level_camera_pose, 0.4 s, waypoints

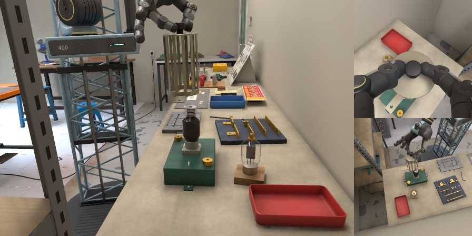R 4 -14 676, 38 67 -64, -86 0 -52, 18, tips 0 -22 175, 30 107 171, 0 20 177, -30 96 176. Base. Camera 380, -1 31 95, 100 5 0
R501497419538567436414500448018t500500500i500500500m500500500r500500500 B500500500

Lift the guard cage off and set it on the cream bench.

R485499401538567436414500448004t500526488i500501499m500460478
